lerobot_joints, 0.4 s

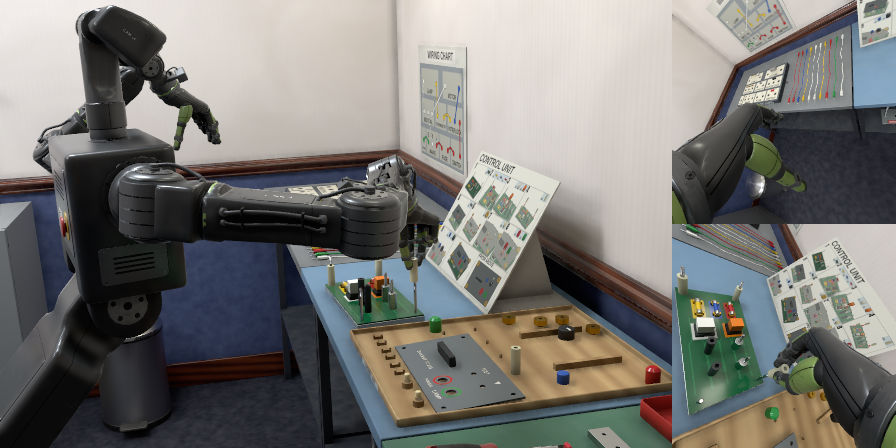R joints 83 37 -84 97 66 -57 29, 556 -79 126, 5 1 -100, 82 58 4, 6, tips 15 36 124, 23 54 126, 6 59 125, -10 43 56, -22 42 51. L joints 108 104 -65 117 86 -99 29, 300 501 321, -1 0 -100, -94 -35 1, 96, tips 15 12 123, 21 -106 124, 4 -106 125, -13 -107 122, -28 -104 102. Torso joints 358. Base. Camera -176 -1339 579, 40 88 -25, 90 -42 -5
{"right_j1.pos": 82.9, "right_j2.pos": 37.5, "right_j3.pos": -83.8, "right_j4.pos": 97.2, "right_j5.pos": 65.6, "right_j6.pos": -57.2, "right_j7.pos": 29.0, "right_grip.pos": 6, "right_thumb_x.pos": 15.3, "right_thumb_y.pos": 35.9, "right_thumb_z.pos": 124.4, "right_index_x.pos": 23.5, "right_index_y.pos": 53.9, "right_index_z.pos": 125.5, "right_middle_x.pos": 5.9, "right_middle_y.pos": 59.2, "right_middle_z.pos": 125.4, "right_ring_x.pos": -9.9, "right_ring_y.pos": 42.6, "right_ring_z.pos": 55.7, "right_little_x.pos": -21.6, "right_little_y.pos": 41.6, "right_little_z.pos": 51.2, "left_j1.pos": 108.3, "left_j2.pos": 104.0, "left_j3.pos": -64.8, "left_j4.pos": 117.2, "left_j5.pos": 86.0, "left_j6.pos": -98.9, "left_j7.pos": 29.4, "left_grip.pos": 100, "left_thumb_x.pos": 15.1, "left_thumb_y.pos": 12.0, "left_thumb_z.pos": 123.1, "left_index_x.pos": 21.1, "left_index_y.pos": -105.7, "left_index_z.pos": 124.2, "left_middle_x.pos": 4.0, "left_middle_y.pos": -106.2, "left_middle_z.pos": 125.3, "left_ring_x.pos": -12.5, "left_ring_y.pos": -106.9, "left_ring_z.pos": 121.5, "left_little_x.pos": -28.1, "left_little_y.pos": -104.4, "left_little_z.pos": 102.2, "t1.pos": 358.2, "forward.pos": 0.0, "left.pos": 0.0, "turn_left.pos": 0.0}

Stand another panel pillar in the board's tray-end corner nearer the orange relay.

{"right_j1.pos": 83.4, "right_j2.pos": 36.6, "right_j3.pos": -83.9, "right_j4.pos": 96.0, "right_j5.pos": 66.0, "right_j6.pos": -58.1, "right_j7.pos": 28.3, "right_grip.pos": 0, "right_thumb_x.pos": 14.3, "right_thumb_y.pos": 45.9, "right_thumb_z.pos": 120.4, "right_index_x.pos": 22.7, "right_index_y.pos": 50.5, "right_index_z.pos": 123.4, "right_middle_x.pos": 5.9, "right_middle_y.pos": 51.3, "right_middle_z.pos": 121.4, "right_ring_x.pos": -10.5, "right_ring_y.pos": 42.2, "right_ring_z.pos": 56.1, "right_little_x.pos": -21.2, "right_little_y.pos": 41.4, "right_little_z.pos": 51.5, "left_j1.pos": 108.3, "left_j2.pos": 104.0, "left_j3.pos": -64.8, "left_j4.pos": 117.2, "left_j5.pos": 86.0, "left_j6.pos": -99.0, "left_j7.pos": 29.4, "left_grip.pos": 100, "left_thumb_x.pos": 15.1, "left_thumb_y.pos": 12.0, "left_thumb_z.pos": 123.1, "left_index_x.pos": 21.1, "left_index_y.pos": -105.6, "left_index_z.pos": 124.2, "left_middle_x.pos": 4.0, "left_middle_y.pos": -106.2, "left_middle_z.pos": 125.3, "left_ring_x.pos": -12.5, "left_ring_y.pos": -106.9, "left_ring_z.pos": 121.5, "left_little_x.pos": -28.1, "left_little_y.pos": -104.4, "left_little_z.pos": 102.2, "t1.pos": 358.2, "forward.pos": 0.2, "left.pos": 0.1, "turn_left.pos": 0.0}
